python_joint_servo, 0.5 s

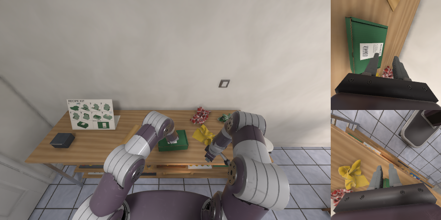R joints 18 20 56 89 5 11 -68, 380 -287 1031, 6 0 -100, -71 70 -5, 20. L joints -32 55 17 87 62 -28 -119, 567 -23 1058, 67 7 -74, 74 7 67, 40. Torso joints 933. Base. Camera 26 -2 1814, 72 0 -69, 0 -100 0
right.servo_j([0.308, 0.355, 0.980, 1.557, 0.094, 0.187, -1.193])
right.gripper.move(0.020)
left.servo_j([-0.564, 0.954, 0.299, 1.518, 1.075, -0.488, -2.068])
left.gripper.move(0.040)
torso.move(0.933)
base.move(0.000, 0.000, 0.000)

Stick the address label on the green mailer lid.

finish()
